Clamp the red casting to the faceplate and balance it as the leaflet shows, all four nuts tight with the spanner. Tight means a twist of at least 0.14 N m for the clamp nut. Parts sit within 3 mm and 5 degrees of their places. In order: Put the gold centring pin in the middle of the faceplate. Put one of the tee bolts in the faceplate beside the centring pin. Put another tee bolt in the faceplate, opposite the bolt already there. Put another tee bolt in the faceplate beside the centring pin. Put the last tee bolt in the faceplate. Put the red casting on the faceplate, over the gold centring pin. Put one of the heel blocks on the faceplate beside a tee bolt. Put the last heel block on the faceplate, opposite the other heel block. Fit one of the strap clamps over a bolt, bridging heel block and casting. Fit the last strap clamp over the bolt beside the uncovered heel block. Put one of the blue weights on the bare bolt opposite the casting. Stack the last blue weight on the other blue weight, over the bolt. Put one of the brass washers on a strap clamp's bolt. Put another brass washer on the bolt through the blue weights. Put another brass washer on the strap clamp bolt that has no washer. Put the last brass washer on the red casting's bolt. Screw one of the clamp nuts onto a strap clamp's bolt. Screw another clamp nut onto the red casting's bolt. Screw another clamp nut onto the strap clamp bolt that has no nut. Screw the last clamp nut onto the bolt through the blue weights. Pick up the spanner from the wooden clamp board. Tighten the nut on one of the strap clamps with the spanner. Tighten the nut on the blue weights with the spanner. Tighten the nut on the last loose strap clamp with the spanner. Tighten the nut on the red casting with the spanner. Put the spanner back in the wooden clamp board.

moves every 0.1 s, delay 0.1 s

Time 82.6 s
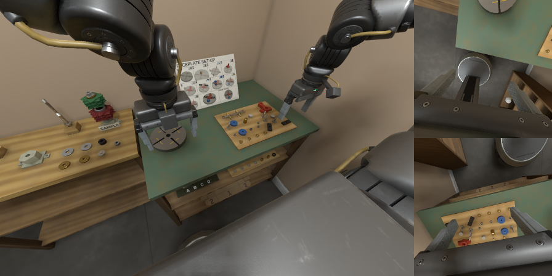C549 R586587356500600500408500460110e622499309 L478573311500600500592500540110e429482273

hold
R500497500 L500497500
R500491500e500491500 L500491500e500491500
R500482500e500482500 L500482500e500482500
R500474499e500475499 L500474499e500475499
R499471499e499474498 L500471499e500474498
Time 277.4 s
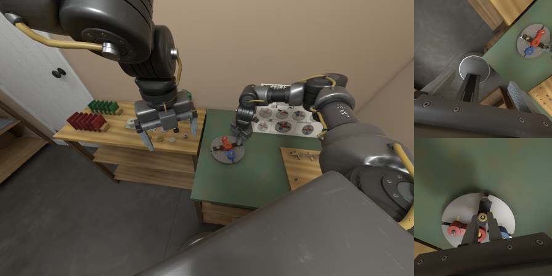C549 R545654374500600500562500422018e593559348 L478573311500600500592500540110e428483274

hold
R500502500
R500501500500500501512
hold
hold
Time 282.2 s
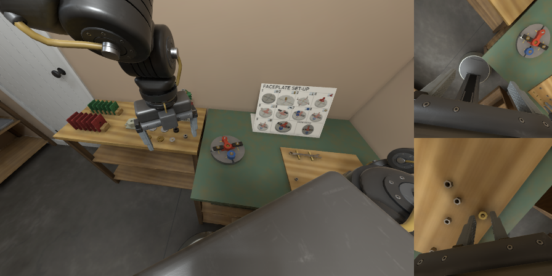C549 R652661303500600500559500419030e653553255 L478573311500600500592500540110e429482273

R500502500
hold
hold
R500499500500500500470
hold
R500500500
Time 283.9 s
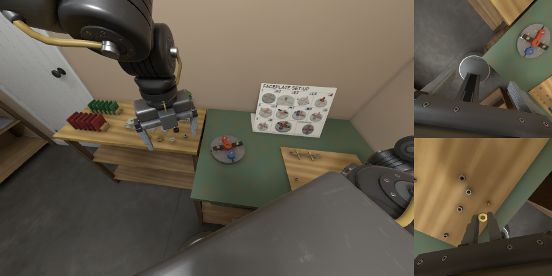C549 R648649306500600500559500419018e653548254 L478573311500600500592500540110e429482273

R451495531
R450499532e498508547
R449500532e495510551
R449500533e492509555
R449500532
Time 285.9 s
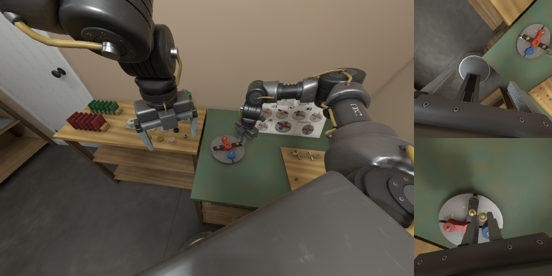C549 R549646368500600499559499419018e600554346 L478573311500600500592500540110e429482273

R452501530e445498519
R457504527e448495514
R470508519e462498508
R484513510
R495512503
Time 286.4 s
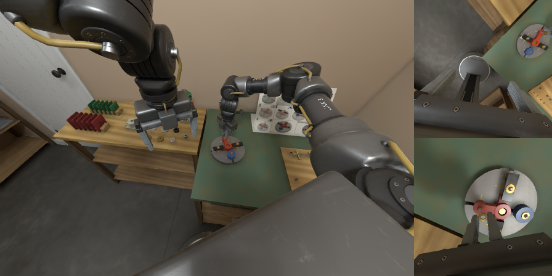C549 R527648383500600500559499419018e575554354 L478573311500600500592500540110e429483273

hold
hold
hold
hold
hold
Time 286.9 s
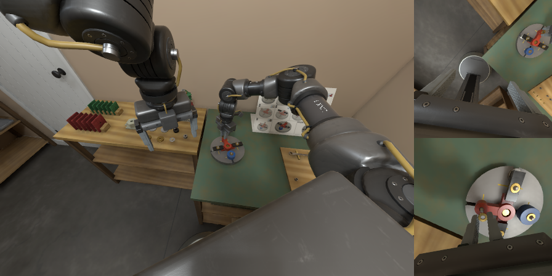C549 R526651383500600500559500419018e572555354 L478574311500600500592500540110e429483274

hold
R501501501
R502502502
R503502502
R503502502
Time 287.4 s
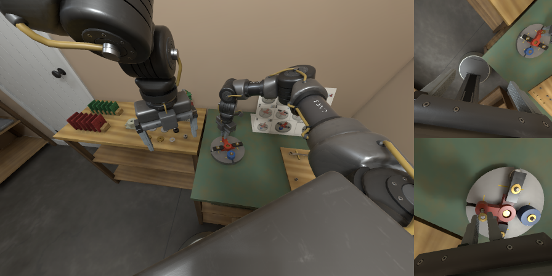C549 R526651384500600500559500419018e572556354 L478574311500600500592500540110e428483274

R503502502
R503502502
R502503501
R500505500
R500506500
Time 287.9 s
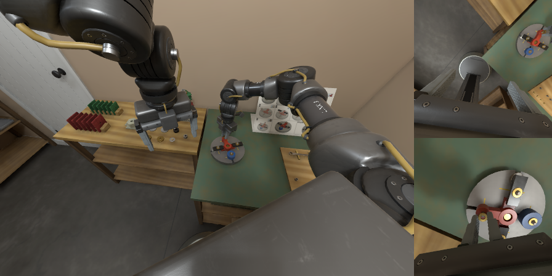C549 R528653385500600500559500419018e573556354 L478574311500600500592500540110e428483274

R500505500
R500504500
R500504500
R500503500
R499502500500500500512
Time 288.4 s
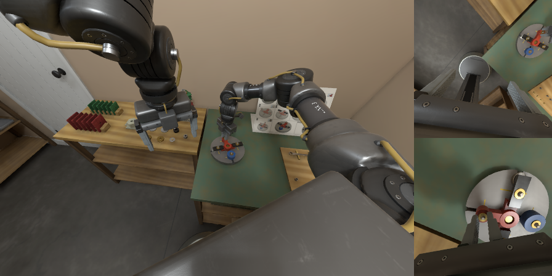C549 R528655385500600500559500419018e572558354 L478574311500600500592500540110e429483274

hold
hold
hold
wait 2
R500492500
R501484499
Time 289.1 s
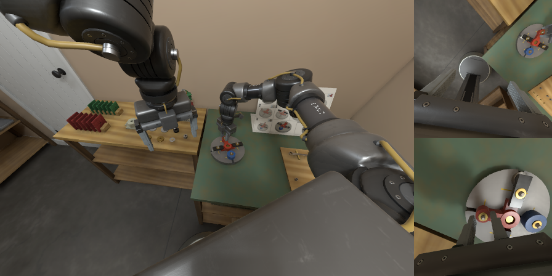C549 R527655385500600500559500419030e572558354 L478574311500600500592500540110e429483274

R507477495500498500500
R515476489500495500500
R529483480500492500500
R540492472500489500500
R547499466500487500500e553494483
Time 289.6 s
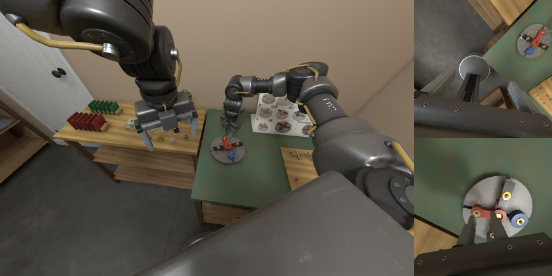C549 R531647382500600500563500422030e581553353 L478574311500600500592500540110e429483274

R548500465500487500494e553494481
R548500465499487500500
R548499465499487500500
R548500466499487500500
R548501466500487500500
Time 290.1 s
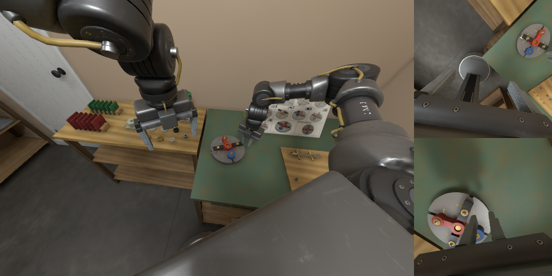C549 R557645364500600500579500439024e607550342 L478573311500600500592500540110e429482273

R548500466500487500500
R548500465500487500500
R548500465499487500500
R547500466500487499500
R547500466500487499500
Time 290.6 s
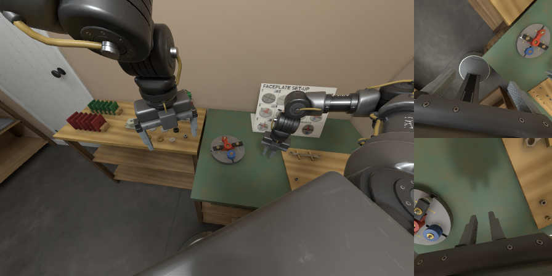C549 R581646347499600500591501459024e630552323 L478573311500600500592500540110e428482273

R547500466500487500500
R547501466499488500500
R547504466500488500500
R541515471500490500500
R533526477500492500500
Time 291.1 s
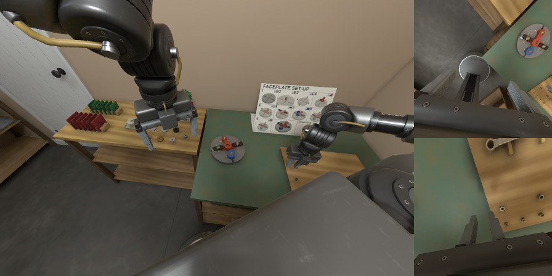C549 R604646330500600500598500479024e647554295 L478573311500600500592500540110e428482273

R520530486500495499500
R509526494
R502516499
hold
R500500499
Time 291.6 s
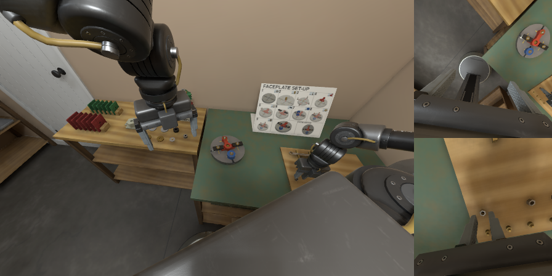C549 R613658323500600500599500487024e649554288 L478573311500600500592500540110e428482273

R500499499
hold
R499504500
R499511500
R499514500
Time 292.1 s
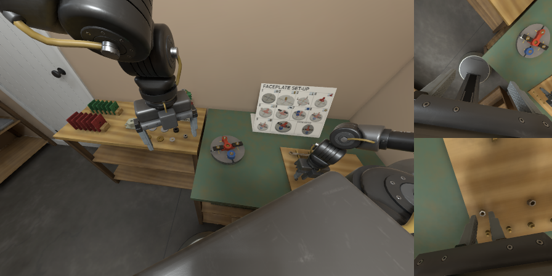C549 R614659323500600500599500487024e649554288 L478573311500600500592500540110e428482273

R500514499
R500510499
hold
hold
hold
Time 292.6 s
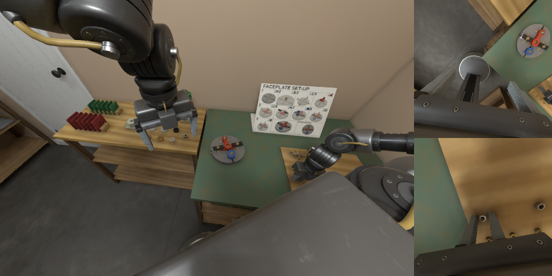C549 R613664323500600500599500487024e648555292 L478573311500600500592500540110e428482273

R500499500500500500476
hold
hold
R500500500
hold
hold
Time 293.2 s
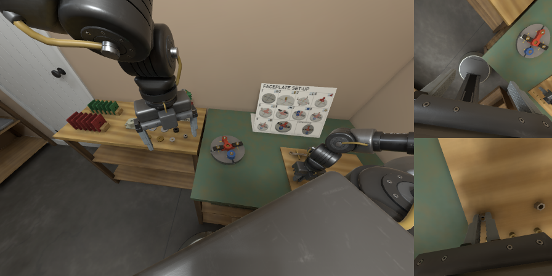C549 R613664323500600500599500487012e648555292 L478573311500600500592500540110e428482273

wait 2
R500497500
R499493500499500501500
R498484501
R497476502500499500500
R494471504500496500500
R490470507500494500500
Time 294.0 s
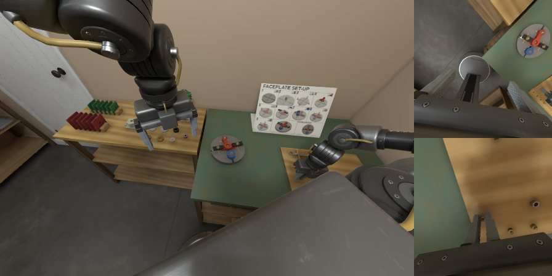C549 R613659324499600500599501487012e649554289 L478573311500600500592500540110e428482273

R481472513500491500500
R474477519500488499500
R466485526499485499500
R462492529499483500500
R459497531500481500500
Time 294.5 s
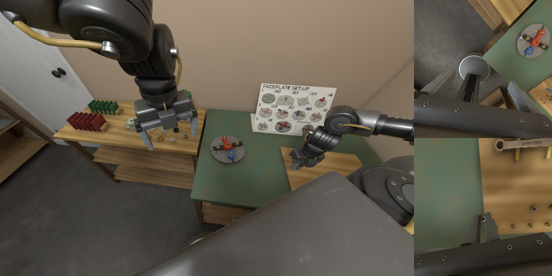C549 R605647330500600500600500502012e646553297 L478573311500600500592500540110e428482274

R458499530500479500500
R457500531500479500500
R457500532500479501500e467497545
R458500531501480501500
R458499531501480500500
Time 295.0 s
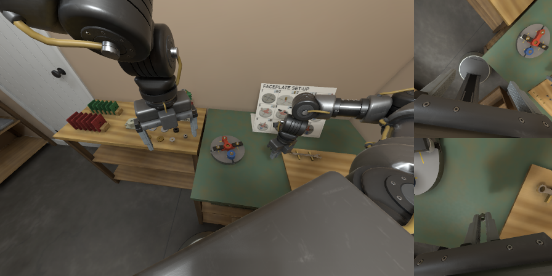C549 R584646345500600499594500535012e631554321 L478573311500600500592500540110e429482273

R458499530500479500500
R458499531500479500500
R459500531500480500500
R459500530501480500500
R460501529501480500500
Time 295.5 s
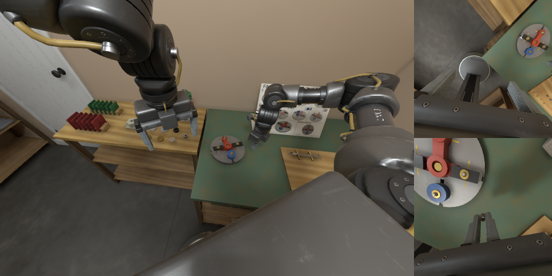C549 R562646362500600499573500568012e612553339 L478573311500600500592500540110e429482273

R465503525501482500500
R476509518500487500500
R487513509500493500500
R496511504500497501500
R500505501
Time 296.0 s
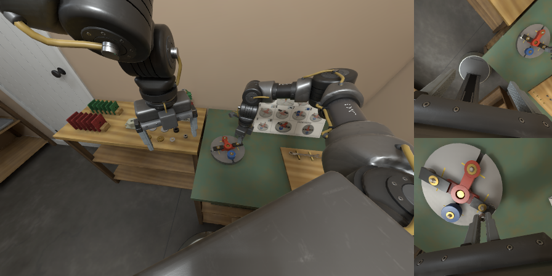C549 R547649372501600499553500585012e596555348 L478573311500600500592500540110e429482273

hold
hold
hold
R499500500
R498502501
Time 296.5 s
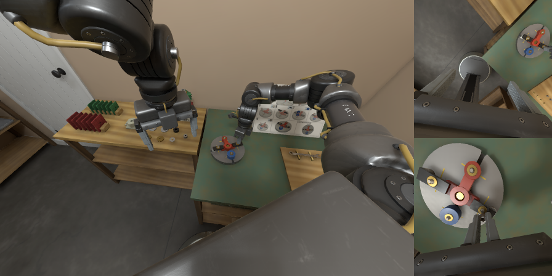C549 R547650373500600499553501585012e596556348 L478573311500600500592500540110e429482273

R497503502
R497503502
R497503501
R499503501
R500503500e498498501
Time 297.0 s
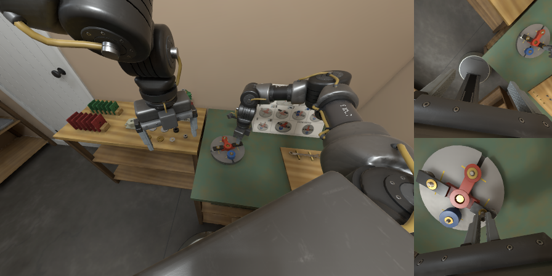C549 R546651374500600499553501585012e594557348 L478573311500600500592500540110e429482273

R500503500501500500500
R500503499
R500502500
R500502500
hold
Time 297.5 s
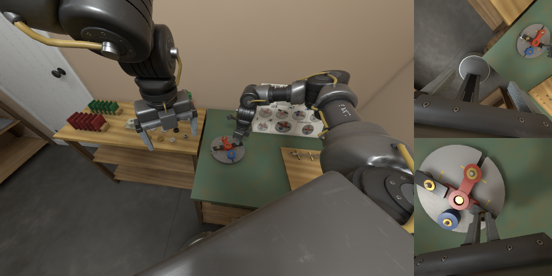C549 R546653374500600500553500585012e594557348 L478573311500600500592500540110e429482273

hold
R500501499500522500500
R500501499499544500500
R500501499499558500500
R500501499499559500500
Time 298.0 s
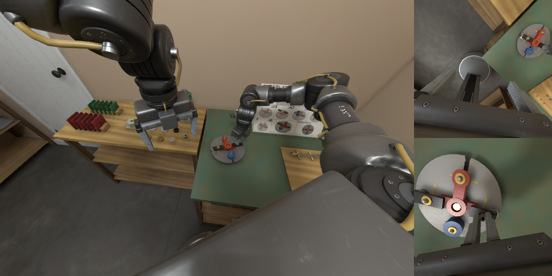C549 R546653374500600500574500567012e594558348 L478573311500600500592500540110e429482273

R499501499500559499500
R499501499500559499500e499504500
R499501499500559500500
R499501500499559500500e501499499
R500501500499559500500
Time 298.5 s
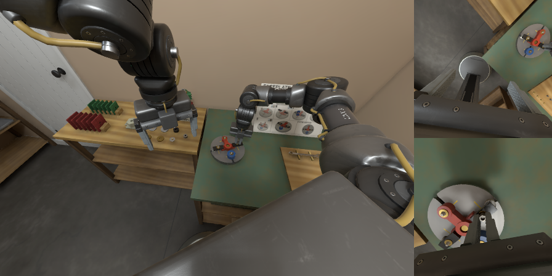C549 R545653374500600500596500474012e595561348 L478573311500600500592500540110e429482273

R500501500499558500500e499503500
R500501500500558500500e500502500
R500501500500558500500e499497501
R500501500500559500500
R500501500500559500500
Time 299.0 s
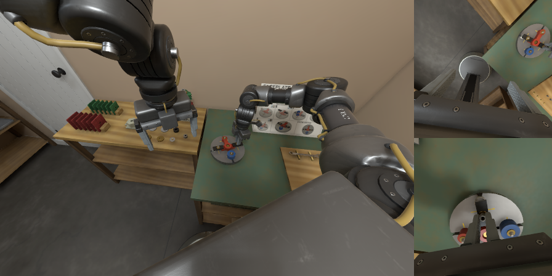C549 R545653374500600500520500402012e595561348 L478573311500600500592500540110e429482274

R500501500499559500500e498499501
R500501500499559500500
R501501500500559500500
R501501500500556500500e500501500
R501501500500537501500
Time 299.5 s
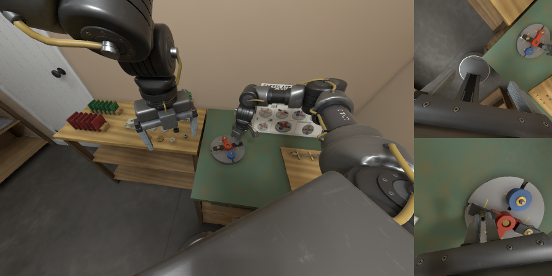C549 R545653374500600501435501424012e595562348 L478573311500600500592500540110e429482273

hold
R500501499500503500500
hold
hold
R500500500500500500500
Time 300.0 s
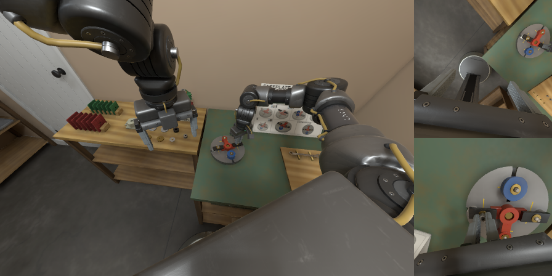C549 R545653374500600501414500450012e595561348 L478573311500600500592500540110e429482273

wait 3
R500500500500499500510
R500500500500500500509
R500500500500500500500
hold
R500500500500491500500
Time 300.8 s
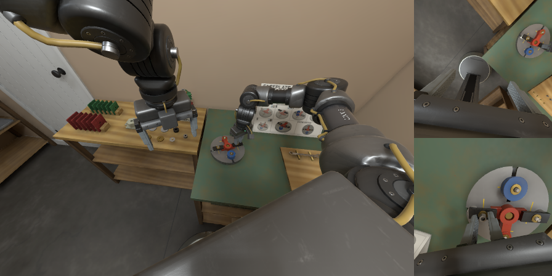C549 R545653374500600501414500450021e595561348 L478573311500600500592500540110e429482273

R500500499499469500500
R500500499499450500500
R499500499500441500500
R499500500501439500500e496491503
R500500500500439500500
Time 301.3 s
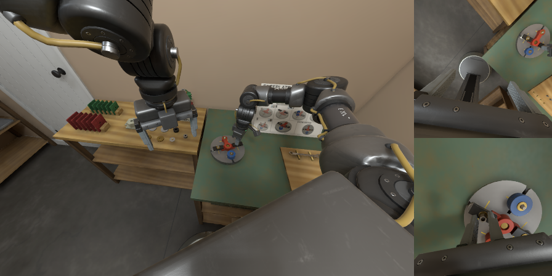C549 R545653374499600500454500411021e594560348 L478573311500600500592500540110e429482273

R500499500500439500500
R500500499500439500500
R500500499500439500500e496490502
R500500500500439500500
R500499500500439500500
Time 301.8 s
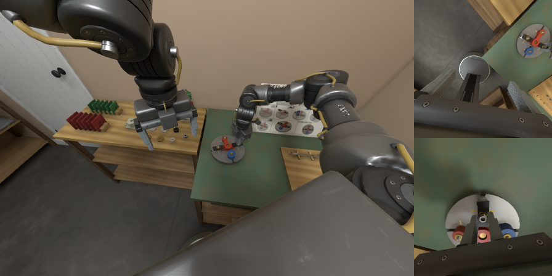C549 R545653374500600499554500416021e593556349 L478573311500600500592500540110e429482273

R500500499500438500500
R500499500500439500500
R500500500500440500500e495491502
R500500500500438500500
R500500500500439501500
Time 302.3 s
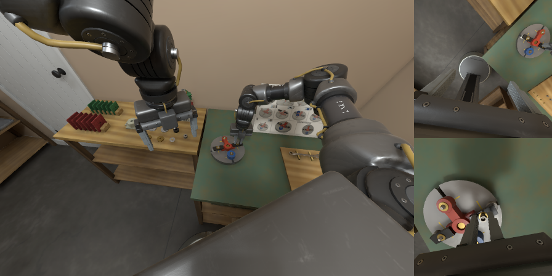C549 R545654374500600499600500505021e591552350 L478573311500600500592500540110e428482273

R500499499500439501500
R500499500500439500500
R501500500500440500500
R500500500500439500500e500498501
R500500499500447500500e503505499
